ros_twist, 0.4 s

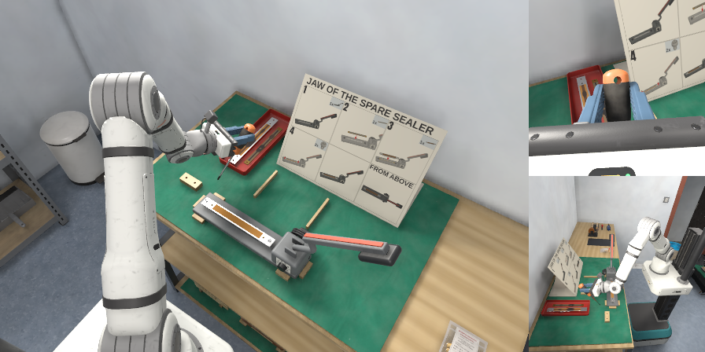R 664 221 165, 87 -33 -36, -35 -94 1, 32. Base. Camera 31 -288 978, 51 36 -78, 55 -84 -3

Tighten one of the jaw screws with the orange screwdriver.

twist: {linear: {x: -0.028, y: 0.144, z: 0.007}, angular: {x: -0.06, y: -0.20, z: 0.39}}
gripper: {position: 0.000}
cmd_vel: {linear: {x: 0.000, y: 0.000}, angular: {z: 0.000}}
